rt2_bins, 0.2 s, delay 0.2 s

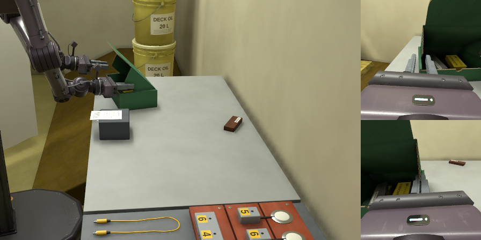R 471 -111 106, 100 1 -8, 1 -100 1, 2. L 417 128 124, 99 -6 -14, -7 -99 -8, 25. Base. Camera 17 -1797 776, 34 84 -43, 93 -36 3

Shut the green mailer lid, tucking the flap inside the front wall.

0 128 128 128 128 128 128 255 117 135 144 147 142 113 135 128 128 128
